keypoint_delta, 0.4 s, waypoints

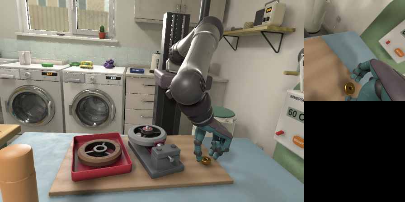R 180 291 487, 0 100 0, 89 0 46, 39, tips 15 20 124, 24 74 125, 6 74 125, -10 40 66, -22 39 60. Camera 330, 2 28 96, 100 -7 0

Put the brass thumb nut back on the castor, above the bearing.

R501512500504500502496500498t500500500i500500500m500500500r500500500l500500500
